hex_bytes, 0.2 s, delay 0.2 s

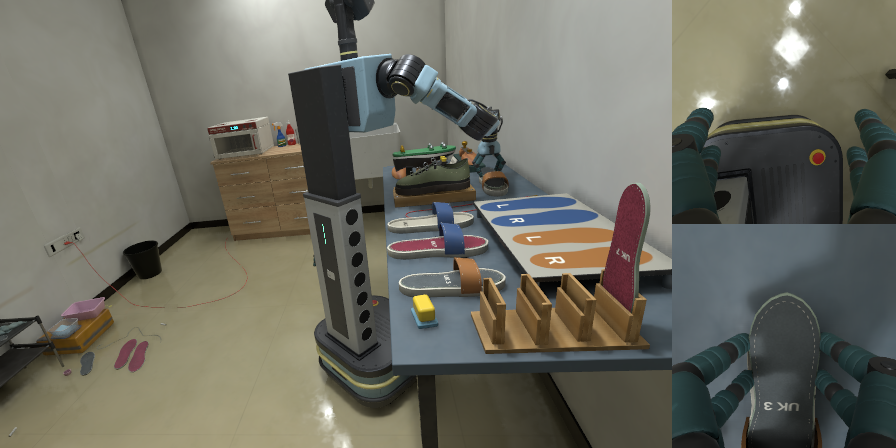R 585 436 1483, 3 100 9, 99 -1 -12, 51, tips 18 -33 131, 19 34 131, -19 34 131, -19 -33 131. L -146 785 1546, -3 96 29, 82 -14 56, 112, tips 19 66 131, 19 -66 131, -19 -66 131, -19 66 131. Base. Camera 1281, -5 37 93, 99 14 0

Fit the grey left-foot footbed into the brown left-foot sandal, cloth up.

7AD7F980D8027F17FEAD8800800800800800800800800800800800800800800800800800800000800800800800800800800800800800800800800800800
